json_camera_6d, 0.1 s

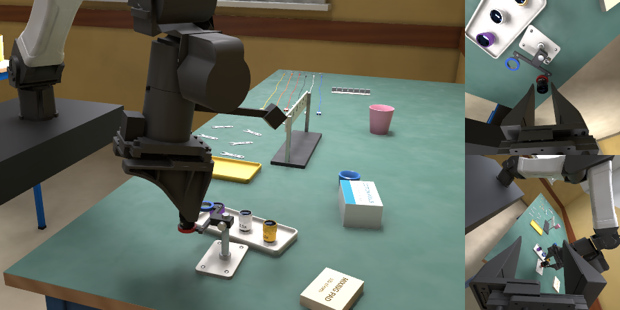R -272 -52 478, 33 -17 93, 72 -59 -36, 75. L -53 64 604, -18 94 28, 38 33 -86, 30. Camera 360, 2 -94 -35
{"right": {"position": [-0.272, -0.052, 0.478], "rotation": [-0.606, -0.792, 0.073, 0.724, -0.587, -0.363], "gripper": 0.075}, "left": {"position": [-0.053, 0.064, 0.604], "rotation": [0.906, 0.045, 0.421, 0.385, 0.328, -0.863], "gripper": 0.030}}

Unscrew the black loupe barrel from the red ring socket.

{"right": {"position": [-0.272, -0.052, 0.478], "rotation": [-0.606, -0.792, 0.073, 0.724, -0.587, -0.362], "gripper": 0.075}, "left": {"position": [-0.054, 0.066, 0.606], "rotation": [0.904, 0.046, 0.425, 0.387, 0.336, -0.859], "gripper": 0.030}}
